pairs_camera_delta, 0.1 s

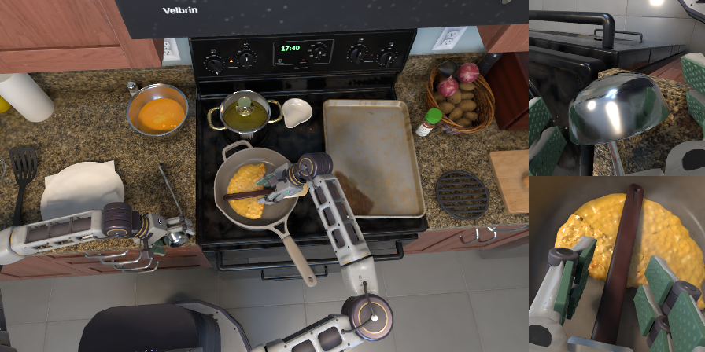R 4 50 1174, -59 34 74, -6 -93 37, 50. L -273 195 1146, 49 35 80, -79 56 24, 112. Camera 1179, 2 -38 -92

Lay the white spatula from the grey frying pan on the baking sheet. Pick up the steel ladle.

R: position x=+0 y=+0 z=+0 grip=-40 | L: position x=+0 y=+0 z=+0 rotation rx=+0.0 ry=+0.0 rz=+0.0 grip=-40
